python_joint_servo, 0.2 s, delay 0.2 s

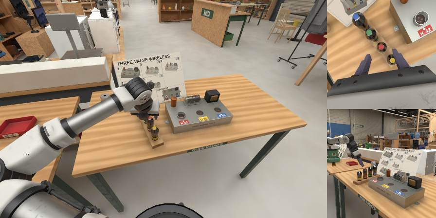R joints -83 93 78 128 99 80 131, 685 125 148, 42 2 -91, 5 -100 0, 61. Torso joints 612. Base. Head 6 42. Camera 253 9 591, 74 8 -67, 11 -99 0
arm.servo_j([-1.448, 1.628, 1.368, 2.231, 1.724, 1.405, 2.285])
arm.gripper.move(0.061)
torso.move(0.612)
base.move(0.000, 0.000, 0.000)
head.move(0.105, 0.732)

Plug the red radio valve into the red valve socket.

arm.servo_j([-1.434, 1.613, 1.404, 2.218, 1.759, 1.388, 2.282])
